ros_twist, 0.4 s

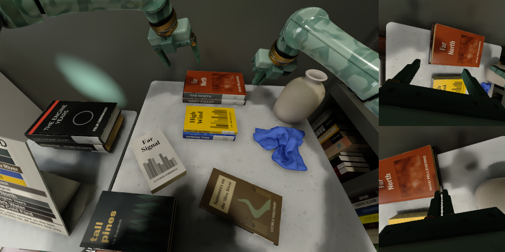R 717 -157 861, 33 14 -93, 10 -99 -11, 6. L 698 106 927, 33 -25 -91, -4 -97 25, 96. Base. Head 9 52. Camera 222 11 1193, 61 9 -78, 15 -99 0

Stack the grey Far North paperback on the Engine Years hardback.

right_twist: {linear: {x: 0.138, y: 0.011, z: -0.029}, angular: {x: 0.08, y: -0.24, z: 0.05}}
right_gripper: {position: 0.000}
left_twist: {linear: {x: 0.132, y: -0.067, z: -0.138}, angular: {x: -0.02, y: -0.03, z: 0.01}}
left_gripper: {position: 0.110}
cmd_vel: {linear: {x: 0.000, y: 0.000}, angular: {z: 0.000}}
head: {pan: 0.00, tilt: 0.00}
